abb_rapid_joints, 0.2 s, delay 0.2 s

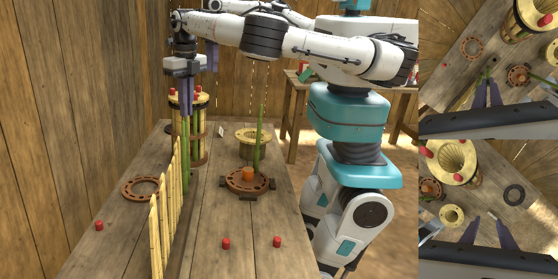R joints 119 56 -113 83 105 -94 -6, 498 -382 348, 0 0 -100, 51 -86 0, 48. L joints 101 19 -95 73 100 -92 14, 538 94 307, 0 0 -100, -64 -77 0, 9. Torso joints 391. Base. Camera 399 957 608, 7 -91 -41, -100 -8 2
T_ROB_R: MoveAbsJ [119.3,56.0,-112.8,83.2,105.4,-94.1,-5.9], vmax, fine, tool0;
T_ROB_R: g_MoveTo 47.7;
T_ROB_L: MoveAbsJ [101.2,19.4,-94.8,73.4,100.5,-91.7,13.7], vmax, fine, tool0;
T_ROB_L: g_MoveTo 8.7;
Set_torso [391.3];
Set_base [0.0,0.0,0.0];

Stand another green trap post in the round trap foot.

T_ROB_R: MoveAbsJ [119.4,56.0,-112.8,83.2,105.4,-94.2,-5.9], vmax, fine, tool0;
T_ROB_L: MoveAbsJ [106.8,22.1,-93.2,82.5,105.0,-94.8,20.5], vmax, fine, tool0;
T_ROB_L: g_MoveTo 0.0;
Set_base [-0.1,0.0,0.0];
